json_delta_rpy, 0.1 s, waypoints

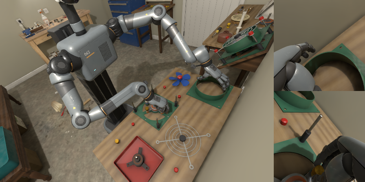R 521 10 49, 0 0 -100, 95 30 0, 16, tips 15 32 123, 25 64 124, 6 64 124, -14 43 56. L 719 313 74, 0 0 -100, -99 14 0, 96, tips 17 37 106, 32 -130 107, 6 -131 107, -20 -131 104. Base. Camera 773 -376 731, -51 47 -72, 80 57 -20

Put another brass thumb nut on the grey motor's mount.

{"right": {"position": {"x": -0.1, "y": 1.6, "z": -0.2}, "rotation": {"roll": 0.2, "pitch": -0.7, "yaw": -20.0}, "grip": 0.01, "thumb": {"thumb_x": 6.0, "thumb_y": 27.0, "thumb_z": -10.0}, "index": {"index_x": -0.9, "index_y": -13.6, "index_z": -4.7}, "middle": {"middle_x": 0.0, "middle_y": -14.4, "middle_z": -6.5}, "ring": {"ring_x": 0.2, "ring_y": -0.4, "ring_z": 0.4}}, "left": {"position": {"x": 0.3, "y": 0.6, "z": -0.4}, "rotation": {"roll": -0.3, "pitch": 0.2, "yaw": -0.1}, "thumb": {"thumb_x": -0.3, "thumb_y": 0.1, "thumb_z": 0.2}, "index": {"index_x": 0.1, "index_y": -0.1, "index_z": 0.1}, "middle": {"middle_x": 0.0, "middle_y": 0.3, "middle_z": 0.5}, "ring": {"ring_x": -0.4, "ring_y": 0.0, "ring_z": -0.1}}, "base": {"forward": 0.0, "left": 0.0, "turn_left": 0.1}}
